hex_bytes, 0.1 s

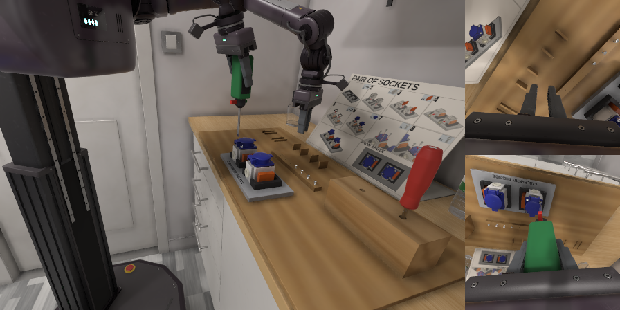R 30 68 637, 29 94 19, -54 0 84, 42. L 234 211 702, 0 100 0, -63 0 -78, 17. Base. Camera 317, 2 41 91, 100 -5 0

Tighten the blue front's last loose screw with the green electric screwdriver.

7FE7FD805800800800B5A8077FF804800800800D87800800800
